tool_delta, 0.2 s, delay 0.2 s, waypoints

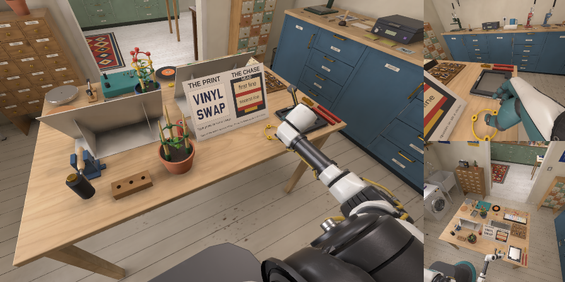R 337 536 626, -24 77 59, 93 0 38, 24, tips 15 20 125, 15 74 126, 7 43 74, -10 40 66, -21 39 60. Base. Head -27 47. Camera 671, 1 74 67, 100 -1 0

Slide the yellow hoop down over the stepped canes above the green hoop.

R461527548491499509501t500500500i500501500m500501499r500500500l500500500 B500500500
